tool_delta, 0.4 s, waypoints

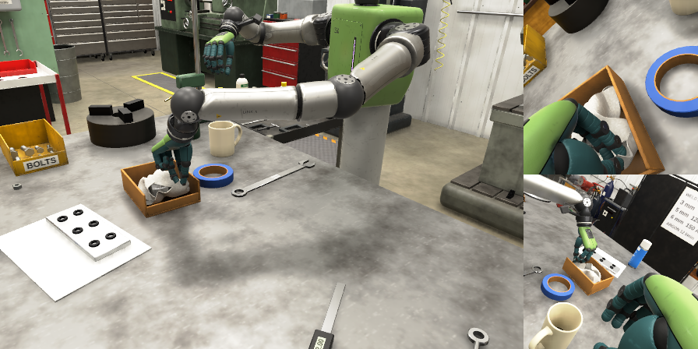R -119 263 1321, 4 93 -37, -45 -32 -84, 25, tips 15 27 124, 21 66 125, 4 67 126, -13 67 121, -28 70 110. L -191 435 880, 6 100 -8, 64 -10 -76, 0, tips 15 -40 124, 24 -50 125, 6 -53 125, -10 -41 61, -21 -40 55. Camera 1398, 0 43 90, 100 -1 0

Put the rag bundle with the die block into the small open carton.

R500500500500500500499t500500500m500500501r500500500l500500500 L479487487496494493500t503475490i496512495m499513494r500500499l501499498
